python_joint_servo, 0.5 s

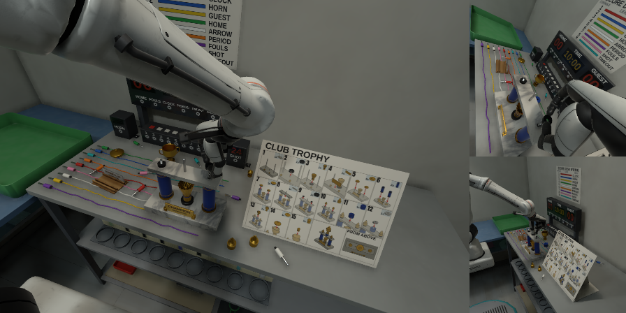R joints 25 3 120 33 57 -110, 538 -78 213, 2 1 -100, 78 63 2, 8, tips 24 46 154, 26 87 156, 9 64 89, -14 61 79, -31 59 72. Torso joints 574. Base. Camera 92 -240 634, 77 16 -62, 26 -96 8
arm.servo_j([0.442, 0.056, 2.098, 0.568, 0.993, -1.918])
arm.gripper.move(0.008)
arm.move_thumb(0.024, 0.046, 0.154)
arm.move_index(0.026, 0.087, 0.156)
arm.move_middle(0.009, 0.064, 0.089)
arm.move_ring(-0.014, 0.061, 0.079)
arm.move_little(-0.031, 0.059, 0.072)
torso.move(0.574)
base.move(0.000, 0.000, 0.000)

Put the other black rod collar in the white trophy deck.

arm.servo_j([0.437, 0.079, 2.094, 0.564, 0.986, -1.911])
arm.gripper.move(0.000)
arm.move_thumb(0.025, 0.052, 0.152)
arm.move_index(0.026, 0.082, 0.154)
arm.move_ring(-0.014, 0.061, 0.080)
arm.move_little(-0.030, 0.059, 0.073)
